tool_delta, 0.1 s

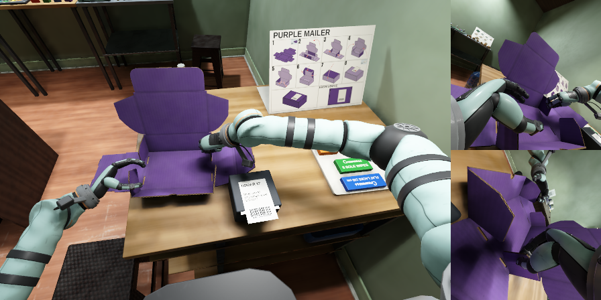R -37 509 401, -5 91 41, -100 -5 -1, 0, tips 14 34 104, 17 45 104, 4 45 105. L -226 479 291, 98 14 12, 11 9 -99, 50, tips 13 -8 105, 18 -70 105, 3 -71 105. Base. Head -10 46. Camera 1387, 1 78 62, 100 -2 0

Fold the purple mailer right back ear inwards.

R504499504500500500500t505510496i499495498m500495497 L496493499497500501501t500500500i500499500m500500499 B500500500
